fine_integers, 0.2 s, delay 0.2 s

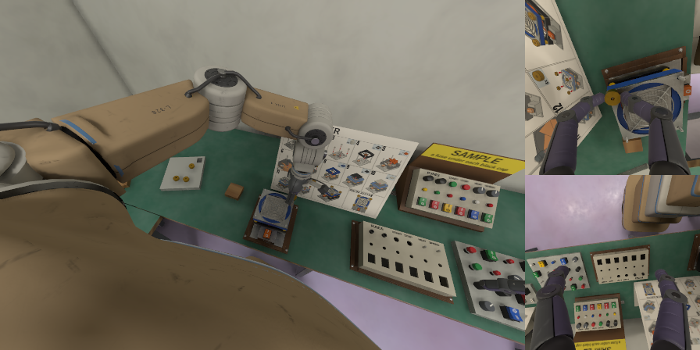R 271 -365 312, 0 0 -100, 0 100 0, 126, tips 0 -74 146, 0 74 147. L 389 74 100, 0 1 -100, -100 7 0, 21, tips 0 19 146, 0 -18 147. Base. Head 28 55. Camera 80 32 650, 50 27 -82, 47 -88 0
27092,-36495,31196,-9,31403,64,12610,0,-7441,14611,0,7367,14673,38852,7374,9994,-21458,22904,91,2119,0,1936,14632,0,-1843,14658,0,0,0,4903,9595

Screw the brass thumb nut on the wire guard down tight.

27093,-36497,31191,-9,31403,48,12610,0,-7436,14613,0,7360,14675,38929,7354,9987,-18832,25086,-17,252,0,-43,13788,0,548,13591,4,-2,-2,4895,9587
